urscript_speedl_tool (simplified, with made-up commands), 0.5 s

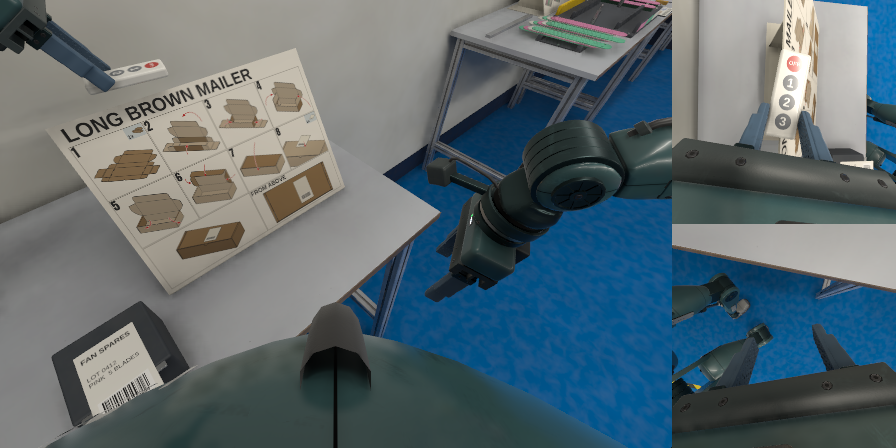R 148 372 228, -25 96 10, 39 1 92, 69. L -323 188 427, 41 88 26, 53 1 -85, 37. Base. Head 0 50. Camera 500, 0 77 64, 100 0 0

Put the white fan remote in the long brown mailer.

right: speedl(in_tool([0.000, 0.000, 0.000, 0.00, 0.00, 0.00]), a=5)
right: rq_move(96)
left: speedl(in_tool([0.017, 0.229, 0.064, -0.31, 0.00, 0.58]), a=5)
left: rq_move(204)
set_base([0.000, 0.000, 0.000])
set_head([0.00, 0.00])
